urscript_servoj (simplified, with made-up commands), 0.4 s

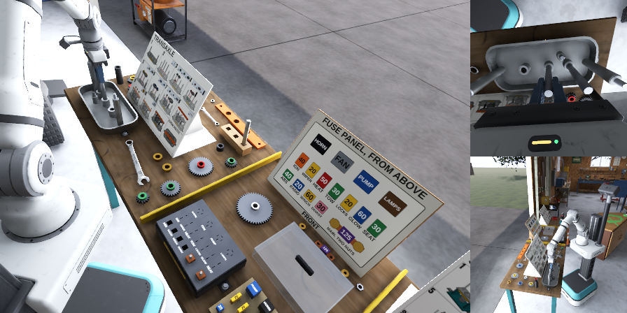R joints -14 39 92 1 49 58, 629 143 137, 0 1 -100, 70 71 0, 15. Torso joints 578. Base. Camera -259 -441 774, 70 2 -71, 16 -98 13
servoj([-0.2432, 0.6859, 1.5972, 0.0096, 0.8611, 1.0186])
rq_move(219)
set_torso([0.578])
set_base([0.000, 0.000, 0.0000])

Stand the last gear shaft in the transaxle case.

servoj([-0.2429, 0.6874, 1.5952, 0.0103, 0.8627, 1.0179])
rq_move(182)
set_base([0.000, 0.000, -0.0003])
